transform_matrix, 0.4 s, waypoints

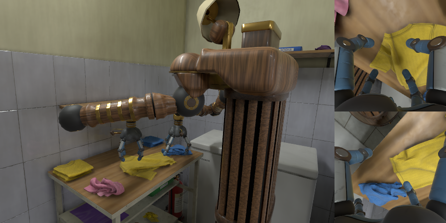R 398 -189 98, 0 0 -100, 100 1 0, 119, tips 0 -70 179, 145 0 159, 0 69 179, -146 0 158. L 543 103 115, -1 0 -100, 100 0 -1, 109, tips 0 64 179, 65 0 179, 0 -65 179, -65 0 179. Base. Camera -290 898 592, 57 -80 -17, -81 -59 3
right matrix: -0.006 1.000 0.002 0.398 1.000 0.006 0.002 -0.189 0.002 0.002 -1.000 0.098; gripper: 0.119; thumb: 0.000 -0.070 0.179; index: 0.145 0.000 0.159; middle: 0.000 0.069 0.179; ring: -0.146 0.000 0.158
left matrix: 0.001 1.000 -0.012 0.543 1.000 -0.001 0.003 0.103 0.003 -0.012 -1.000 0.115; gripper: 0.109; thumb: 0.000 0.064 0.179; index: 0.065 0.000 0.179; middle: 0.000 -0.065 0.179; ring: -0.065 0.000 0.179
base: 0.000 0.000 0.000

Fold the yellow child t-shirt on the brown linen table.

right matrix: -0.005 1.000 0.001 0.409 1.000 0.005 0.000 -0.256 0.000 0.001 -1.000 0.142; gripper: 0.120; index: 0.147 0.000 0.157; middle: 0.000 0.070 0.179; ring: -0.145 0.000 0.158
left matrix: 0.001 1.000 -0.006 0.612 1.000 -0.001 -0.001 -0.034 -0.001 -0.006 -1.000 0.061; gripper: 0.110
